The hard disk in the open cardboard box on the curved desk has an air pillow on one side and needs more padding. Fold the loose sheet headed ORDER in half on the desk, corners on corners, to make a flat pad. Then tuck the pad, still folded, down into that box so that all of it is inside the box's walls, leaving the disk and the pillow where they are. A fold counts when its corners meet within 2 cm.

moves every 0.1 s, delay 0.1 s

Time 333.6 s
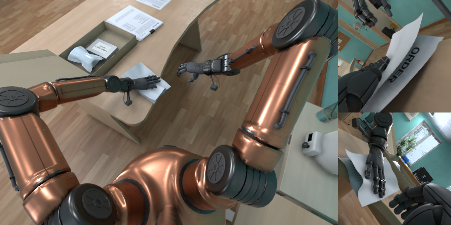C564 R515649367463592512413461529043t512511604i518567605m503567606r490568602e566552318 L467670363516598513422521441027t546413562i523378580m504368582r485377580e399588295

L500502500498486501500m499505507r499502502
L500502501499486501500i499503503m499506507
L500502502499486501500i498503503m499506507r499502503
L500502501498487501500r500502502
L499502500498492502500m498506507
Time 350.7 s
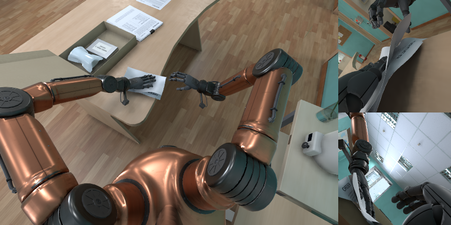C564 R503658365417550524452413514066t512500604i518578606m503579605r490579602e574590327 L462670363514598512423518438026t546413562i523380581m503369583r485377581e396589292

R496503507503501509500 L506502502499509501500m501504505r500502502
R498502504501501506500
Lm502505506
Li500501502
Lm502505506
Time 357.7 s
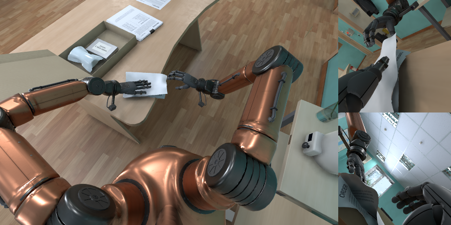C564 R501657366416549523453413514066t512500604i517579606m504579605r490579602e573589328 L456665351515598509416517449025t546413562i523379581m504371585r486378582e386589281

R492503509503501510500 L499513499
L500505499
Lm500503504
Li500502502m500504505
Lm500505505r500502502
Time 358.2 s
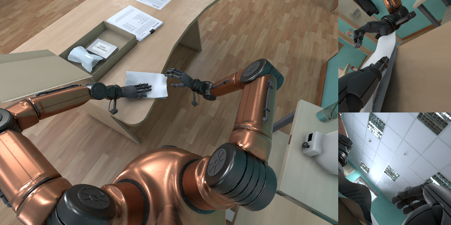C564 R497657371410534526467406510066t512500604i517579606m504579605r490579602e570601329 L456670351516598511416519449027t546413562i523378580m503368582r485377580e386594281

Lm500505506
Li500503503m500506506r499502502
R498499501 Lr500502503
R489499505 Lm501506507
R481498509 Lm501506507
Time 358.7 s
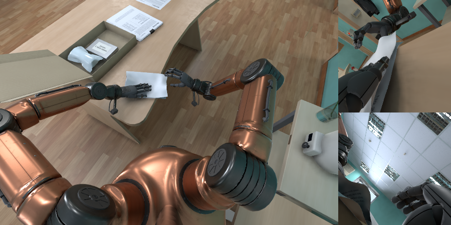C564 R496657371410534526467406510066t512500604i517579606m504579605r490579602e570601329 L456670351516598511416519449026t546413562i522379581m503369583r485378581e386594281

R482493508 Lm501507508r500502502
R489487505 Li500502503
R495483502 L500503499498500502500
R497483501 L500503498498499502500m501508508
R498490502 L502504496498494502500m501508509
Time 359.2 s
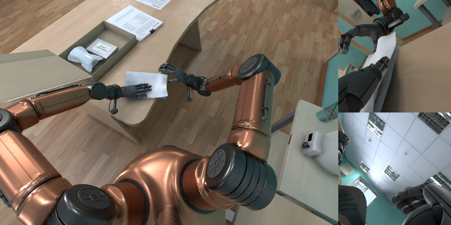C564 R490652374410534526467406510066t512500604i517579606m504579605r490579602e567598331 L456670351516598511416519449026t546413562i523379581m503370584r485378582e386594281

R497497503 L504504493498489502500
R496499505 L505505491498487501500r499502502
R495500506 L506504491498487501500m500509509
R496500505 L505503492498486501500e550447530
R497500505 L504503494498486502500m501509509
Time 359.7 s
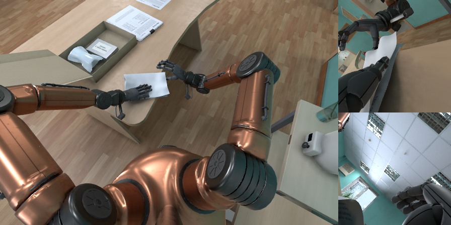C564 R488650376410534526467406510066t512500604i517579606m504579605r490579602e566596332 L459670348515598514427521435025t546413562i522379581m503370584r485378582e395575288

R498500504 L504503494498486502500m501509509
R499500503 L504503494498485502500
R501500502 L505503494498485502500
R503500500 L506503495497485502500i499501501m499509509r500501501
R509500497 L506504495497485501500i499501500m498509509
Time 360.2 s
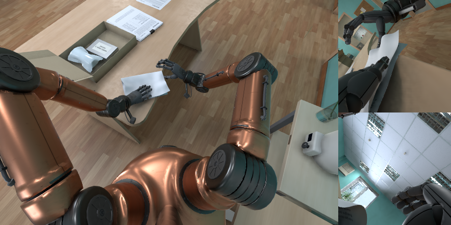C564 R487650378410534526467406510066t512500604i517579606m504579605r490579602e564597332 L462670345511598518446521418025t546413562i523380582m505371585r485379583e414562297

R515501494 L506502495498486501500
R522503488 L503492496498491501500m497509509r500500501
R526505482500500499500 L501479498497497501500i500499499
R524504478499500495500 L499469501498503501500i500499499m498505505r500499499
R520503477497499492500 L498464504499509501500m500496496r500499498
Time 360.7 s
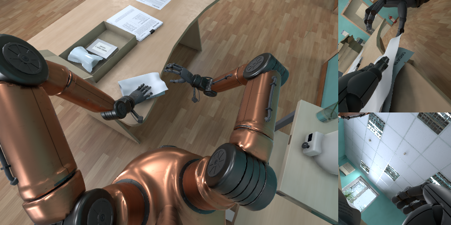C564 R498652371410536526466407510066t512500604i517579606m504579605r490579602e570595329 L464664344508598518461519410020t546413562i522381582m503379593r485379583e422556298

R519504475497499489500 L496469508498516500500i500499500m501493493
R518504474497500488500 L495478511498521500500m501493493
R517503476497500489500 L494488512499523501500
R516503479497500490500e512481489 L494496513499522501500i500500499r500498497
R511503486498500494500e507488493 L494500515500521500500i500501500
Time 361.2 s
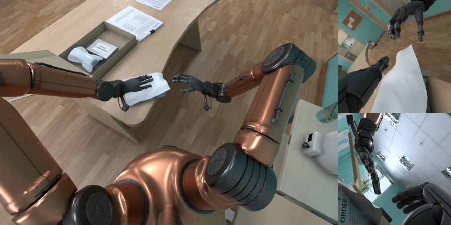C564 R508654358419554523448416515066t512500604i517579606m504579605r490579602e577582325 L462652349511599512432517428025t546413562i522379581m504371586r485380584e409552287

R504501494499499498500e500496499 L494499516501520500500
Re500499500 L495498512501513500500i500501500
Li500501500r500498497
Li501497496
hold
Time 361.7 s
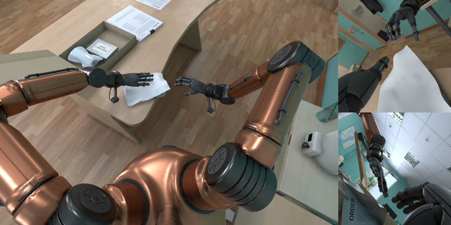C564 R510655355421557522445418516066t512500604i517579606m504579605r490579602e579579323 L460652354514599510418517446023t546413562i522384586m504371586r485380585e390578283

L500500499
R498504499502502506500 L503506496500501499500
R495511496504503512500 L506514491500503500500
R494516495506504516500 L505519492499503500500i500501500
R493516495506504517500 L502521495
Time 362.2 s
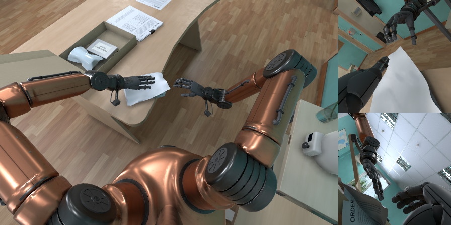C564 R509658355416547526455412514066t512500604i517579606m504579605r490579602e580586323 L462656352514599510416517448024t546413562i522382584m504371586r485381585e390579284

R493516495506504517500 L499523497500501500500i500497497
R493515495506504516500 L498522499
R496510496503503511500 L498521500
R498503498501501504500 L498520500i500500499
L499514500i500500499
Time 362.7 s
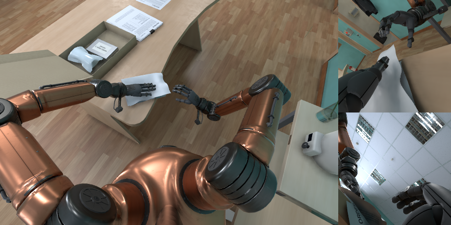C564 R505664353409521535480402508066t512500604i517579606m504579605r490579602e580611322 L462667351515599509416517449024t546413562i522380583m504371586r485381585e390588285

Lr500498497
Li500501500
Li500501500m500502502
L499503499i500501500r499499498
Li500501499m500503503r499499497
R500500501 Li500501499r499499497
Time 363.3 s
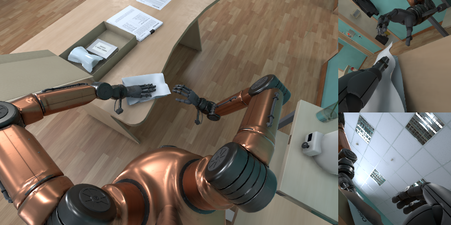C564 R505664353409521535480402508066t512500604i517579606m504579605r490579602e580611322 L462670351516598511416519449025t546413562i522380582m504370584r485379583e389592285

Li500501498r499499497
R500500501 Lm500503504r499499496
Li500500497r499498495
Lm499504506r500500498
Li500498498m499505506r500499501
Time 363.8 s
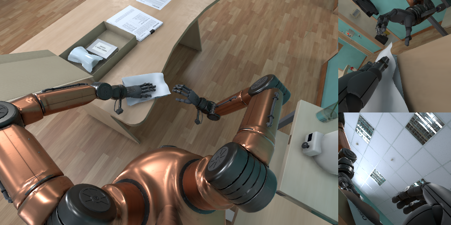C564 R505664353409521535480402508066t512500604i517579606m504579605r490579602e580611322 L461670351516598510416519449026t546413562i522380579m504369583r484378579e389591285

L500502500i500498499m499506507r500499501
Li500498500m500507508r501501503
Li500500501m500507508
R495501502 Li500503504m500508508r501502502
R482503505 Lm500508509
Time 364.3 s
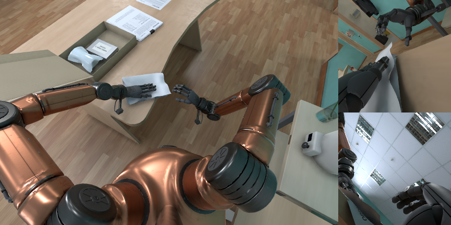C564 R505664353409521535480402508066t512500604i517579606m504579605r490579602e580611322 L461670351516598510416519449027t546413562i522377578m504369583r485377581e389591285

R471503508 Lm500508509
R469500510 Lm499508509r500501500
R476496508 Lm499509509r500501500
R490488504500500500500 Lr500501500
R500482500 Lr500501499
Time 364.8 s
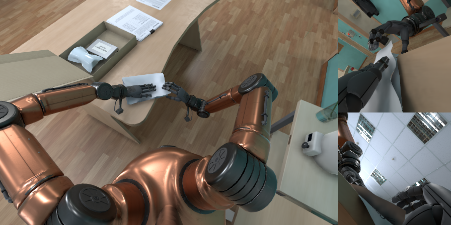C564 R493664357409521535480402508066t512500604i517579606m504579605r490579602e573613326 L462670351516598511416519450025t546413562i522380581m504370584r485379583e389591285

R504479499 Lr500501499
R504479499 Lm499509509r500501498
R502479499 Lr501500497
R499479500 Lm500509509r500498494
R496479501 Lm500510509r500497495
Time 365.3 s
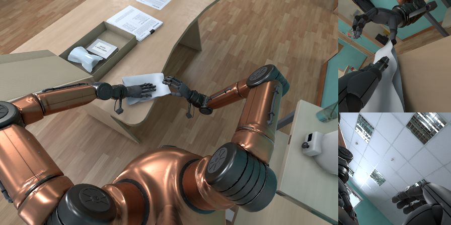C564 R493652357409521535480402508066t512500604i517579606m504579605r490579602e576604326 L462670351516598511416519450025t546413562i522380581m503370584r485380581e389591285

R493482502 Lm500510510r500497499
R491485504 Lr500498499
R489488505 Lr500502504
R487490505 Lm500511511
R486492505
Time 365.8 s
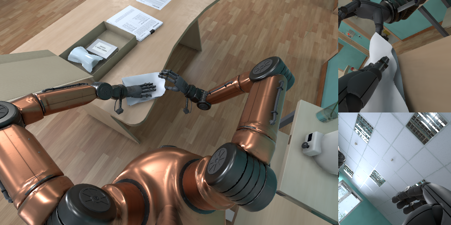C564 R489644359409521535480402508066t512500604i517579606m504579605r490579602e575596327 L462670351516598511416519450025t546413562i522380581m503370584r485377579e389592285

R487496505
R491498504 Lm500511511
hold
R499500500 Lm500512512
hold
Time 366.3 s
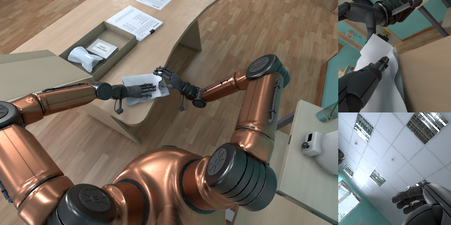C564 R484642360409521535480402508066t512500604i517579606m504579605r490579602e572596328 L462670351516598511416519450025t546413562i522380581m504370585r485378581e389592285

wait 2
R510501500 Lm500512512
R520502499
R527504497 Lm500513512
R529506494
R530509491
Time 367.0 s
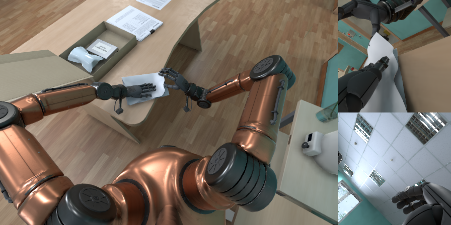C564 R491643360409521535480402508066t512500604i517579606m504579605r490579602e576595327 L462670351516598511416520450025t546413562i522380581m504371585r485378581e389592285

R529514490499500498500
R522522490499500497500
R514528491499500496500 Lm500513512
R506531493498500495500
R500529496497500494500
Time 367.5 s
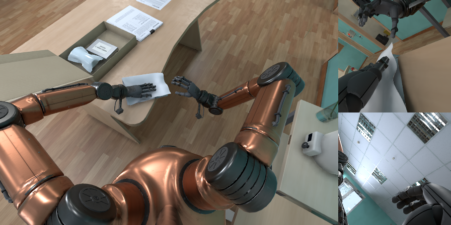C564 R505653354410525535477403509066t512500604i517579606m504579605r490579602e582599323 L462670351516598511416520450025t546413562i522380581m504371585r485378581e389592285

R498518499
hold
hold
hold
R504504499501500502500 L498492499
